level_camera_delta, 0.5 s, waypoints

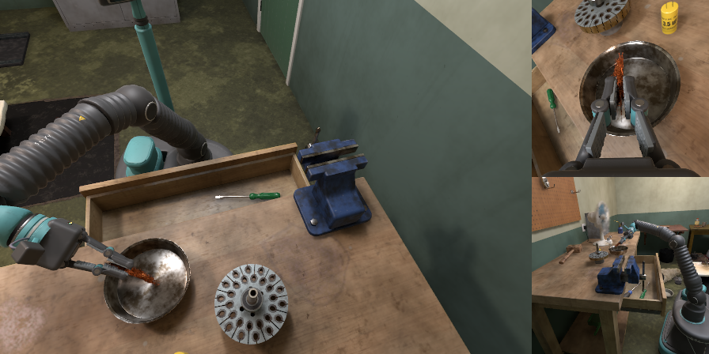R -220 515 131, 85 47 -23, -39 30 -87, 7. Camera 1480, 6 83 55, 100 -7 0

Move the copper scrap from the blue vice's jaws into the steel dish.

R523544494500500500519
